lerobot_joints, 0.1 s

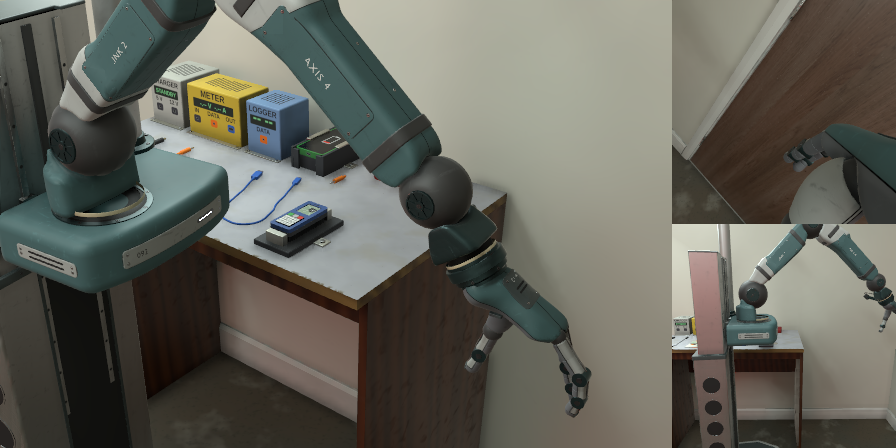R joints 1 35 98 10 -1, 684 5 955, 0 -1 -100, 100 -1 0, 96, tips 15 -12 123, 21 106 124, 4 106 125. Torso joints 636. Base. Camera 887 -729 1538, -46 76 -47, 85 52 0
{"j1.pos": 0.9, "j2.pos": 34.7, "j3.pos": 98.0, "j4.pos": 10.3, "j5.pos": -0.7, "grip.pos": 100, "thumb_x.pos": 15.0, "thumb_y.pos": -12.0, "thumb_z.pos": 123.1, "index_x.pos": 21.2, "index_y.pos": 105.6, "index_z.pos": 124.3, "middle_x.pos": 4.0, "middle_y.pos": 106.3, "middle_z.pos": 125.3, "t1.pos": 636.2, "forward.pos": 0.0, "left.pos": 0.0, "turn_left.pos": 0.0}

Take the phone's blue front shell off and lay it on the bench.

{"j1.pos": 0.9, "j2.pos": 34.5, "j3.pos": 98.3, "j4.pos": 10.2, "j5.pos": -0.8, "grip.pos": 100, "thumb_x.pos": 15.0, "thumb_y.pos": -12.0, "thumb_z.pos": 123.1, "index_x.pos": 21.2, "index_y.pos": 105.6, "index_z.pos": 124.3, "middle_x.pos": 4.0, "middle_y.pos": 106.3, "middle_z.pos": 125.3, "t1.pos": 636.2, "forward.pos": -14.8, "left.pos": -0.1, "turn_left.pos": 0.6}
